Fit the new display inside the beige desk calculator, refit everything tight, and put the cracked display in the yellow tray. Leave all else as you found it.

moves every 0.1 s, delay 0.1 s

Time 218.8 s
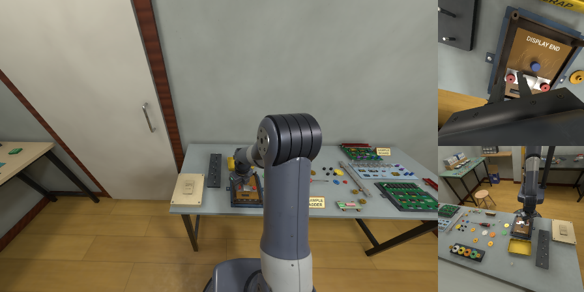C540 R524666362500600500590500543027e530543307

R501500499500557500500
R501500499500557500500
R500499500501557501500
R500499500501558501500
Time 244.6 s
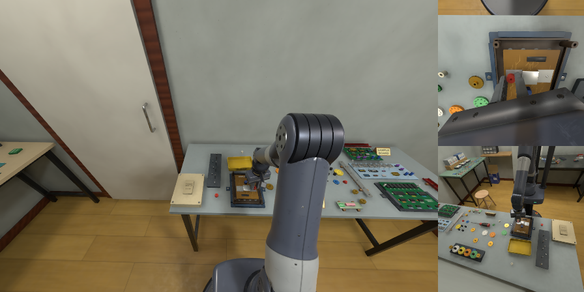C540 R544665361500600500404500473019e539543306

R500500499500444499500
R500500499500442499500
R500500499500443500500
R500500500500443500500
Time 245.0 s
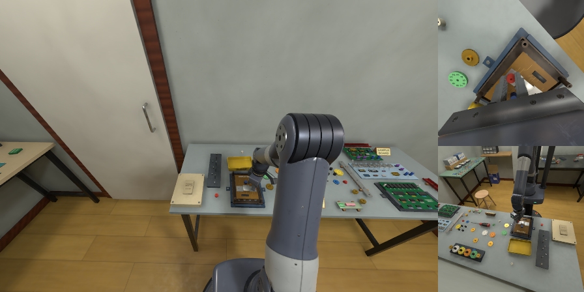C540 R544665361500600500451500413019e539543306

R500500499500442500500
R500500499500442499500
R500500499500443499500
R500500499499442499500
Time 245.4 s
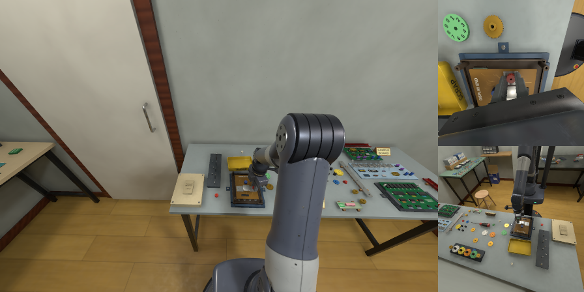C540 R544665361500600501535501406019e539543306

R500500499499443500500
R500500499499443500500
R500500499500442499500
R500500499500442499500
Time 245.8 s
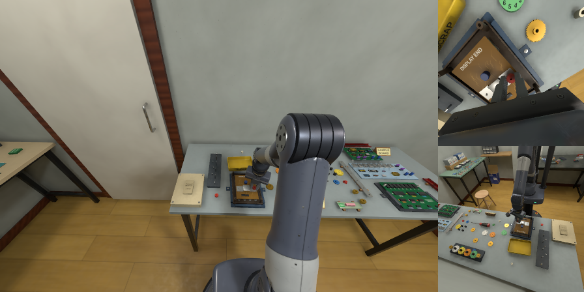C540 R544665361500600500594500467019e540543306

R500500499500443499500
R500500499500442499500
R500500499500442499500
R501500499500442499500
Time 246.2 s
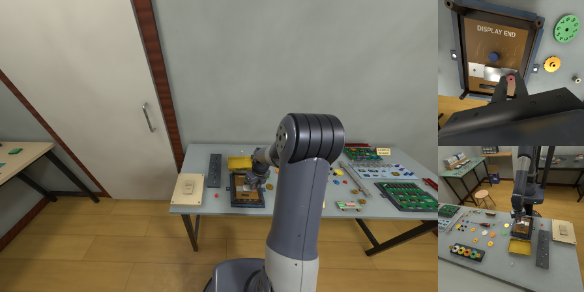C540 R544665361500600501586500552019e540543306

R501500499500442499500
R501500499500443499500
R501500499500442499500
R501500499500442499500
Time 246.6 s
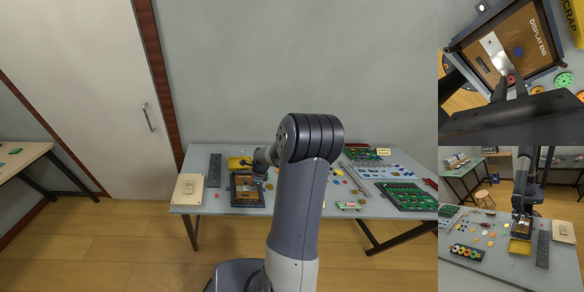C540 R544665361500600500515500599019e540543306

R501500499500443499500
R500500500500442499500
R500500500500443499500
R500500500500446499500
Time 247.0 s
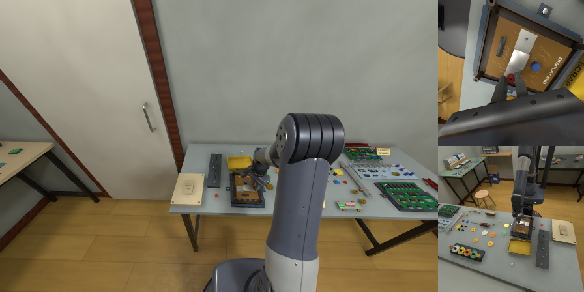C540 R544665361500600501434499575019e540543306

R501500500500467500500
R501500500500488500500
hold
hold
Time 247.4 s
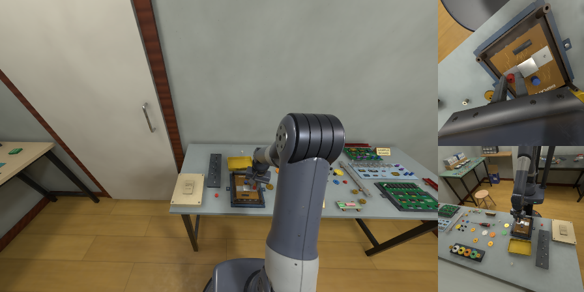C540 R544665361500600500405500532019e540543306

R500500500500500500510
R500500500500500500508
R500500499
hold
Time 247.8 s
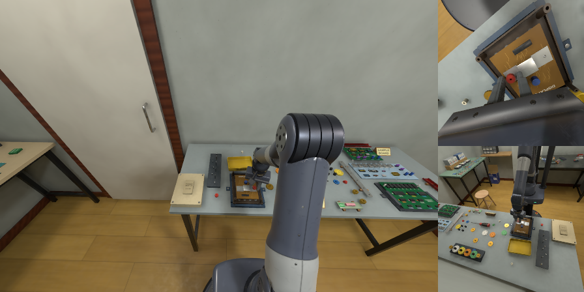C540 R544665361500600500405500532027e540543306

R500499499500514500500
R500499500500537500500
R501500500501552500500
R501500499501557500500
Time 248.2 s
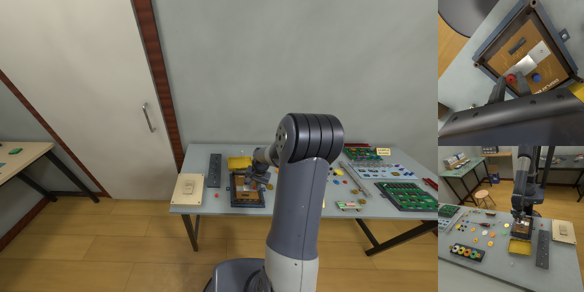C540 R544665361500600500417500555027e539543306

R500499499500558501500
R500499499500558501500
R501500499500558501500
R500500499500558501500
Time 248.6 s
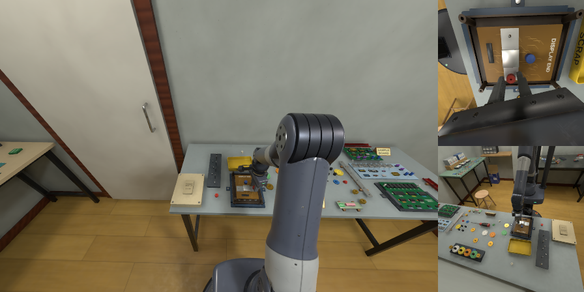C540 R544665361500600500488500599027e539543306

R500500499500558500500
R500500500500557500500
R500499500500557501500
R501499499500558501500
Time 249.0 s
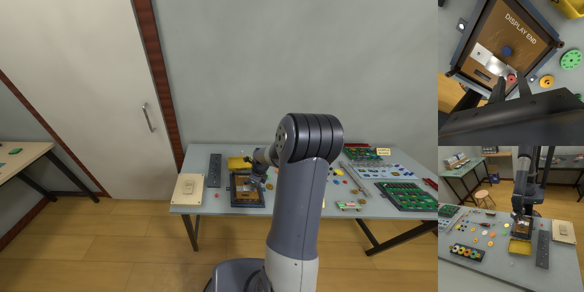C540 R544666361500600500569500573027e539543306

R500499501501558500500
R500500500501558500500
R500500500501558501500
R500499499500558501500
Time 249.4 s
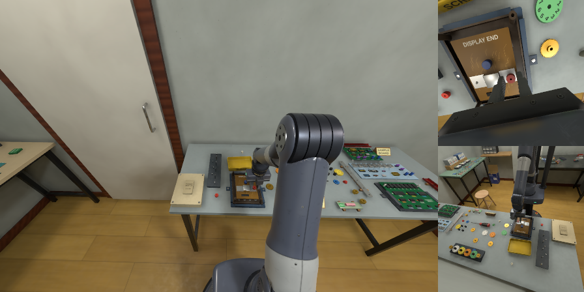C540 R544666361500600500600500493026e539543306

R499499501500558501500
R500500500501557501500
R501500499501558501500
R500499499500557501500
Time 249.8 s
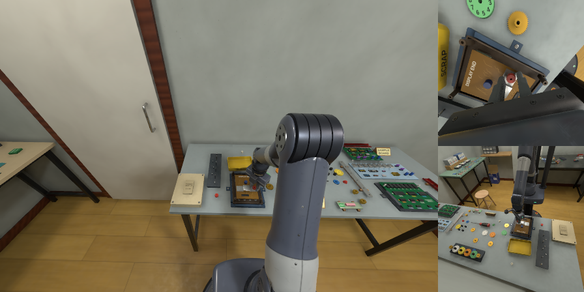C540 R544666361500600500558500419027e540543306

R500499499500558500500
R500500499500558500500
R500500500501558501500
R501499500501558501500
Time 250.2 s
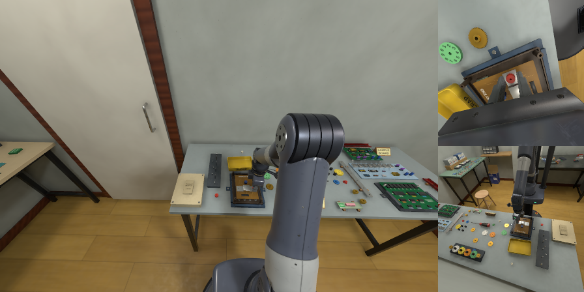C540 R544665361500600500475500403027e539543306

R501499499500557501500
R500500499500557501500
R500500499500544500487
R500499499500521500500
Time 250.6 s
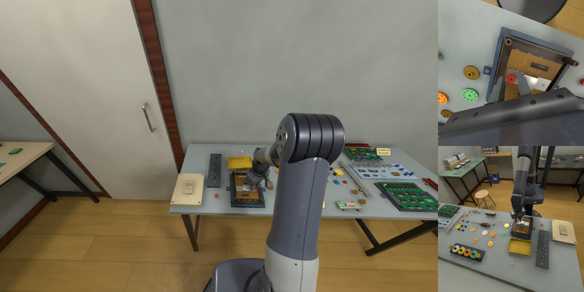C540 R544666361500600501410500457027e540543306

hold
hold
R500499499500500500500
R500499499500500500494
R500499499500487500500
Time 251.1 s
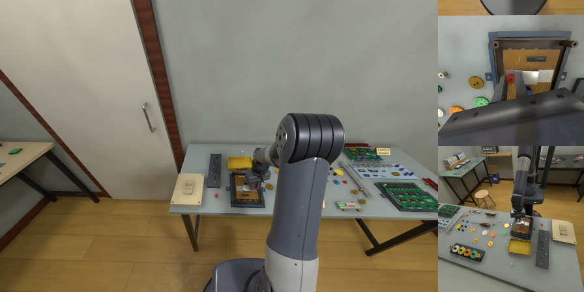C540 R544665361500600500403500475018e540543306

R500499499500463500500
R500499499500448499500
R500499499500443499500
R500499499500443499500
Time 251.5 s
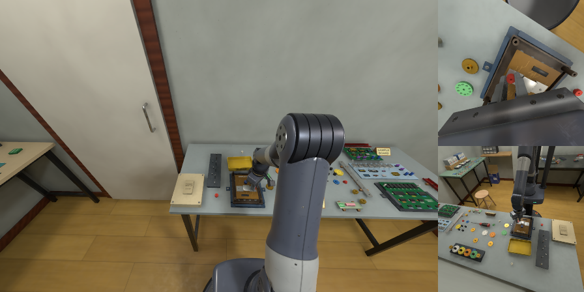C540 R544665361500600500432500426018e539543306

R500500499500442500500
R500500499500442500500
R500500499500442499500
R500500499500442499500
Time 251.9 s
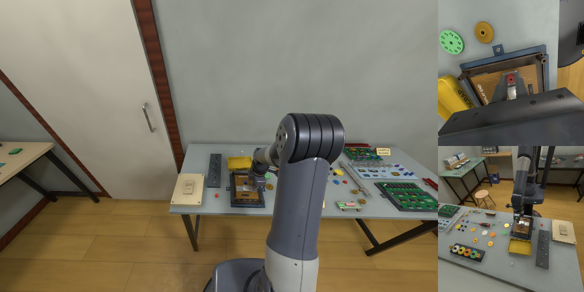C540 R544665361500600501514501401018e540543306

R500500499499442499500
R500500499499443499500
R500500499499443499500
R500500499499442499500
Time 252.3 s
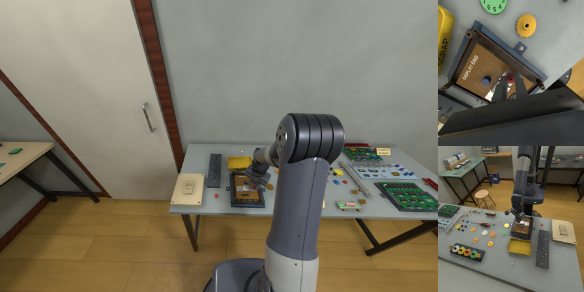C540 R544665361500600501585500447018e539543306

R500500499499442499500
R500500499500442499500
R500500499500442500500
R500500499500442499500
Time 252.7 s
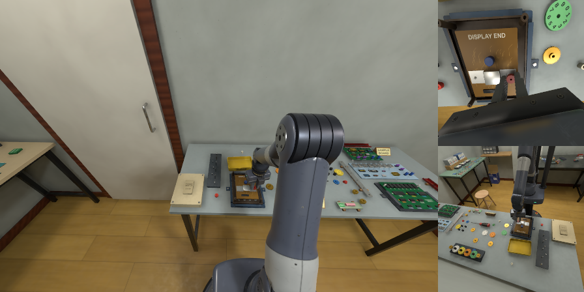C540 R544665361500600501595500531018e539543306

R501500499500442499500
R501500499500442499500
R501500499500442499500
R501500499500442499500
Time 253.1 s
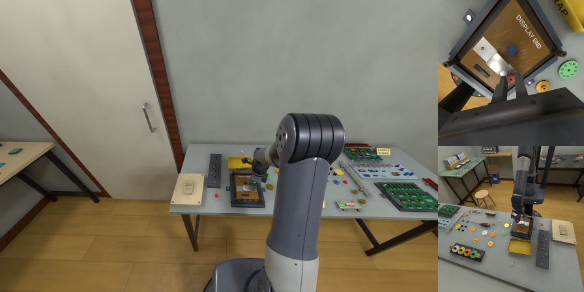C540 R544665361500600501536499593018e540543306

R501500499500443499500
R501500499500442499500
R501500499500442499500
R500500499500442499500
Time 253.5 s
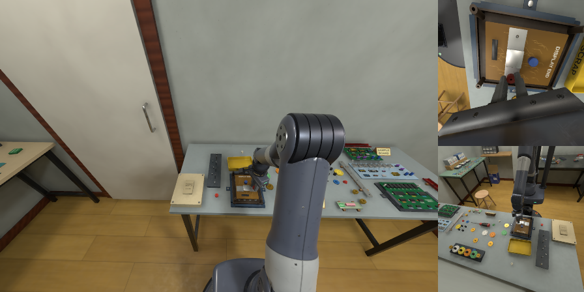C540 R544665361499600501452499588018e540543306

R500500499500442499500
R500500500500456499500
R500500500500479499500
hold
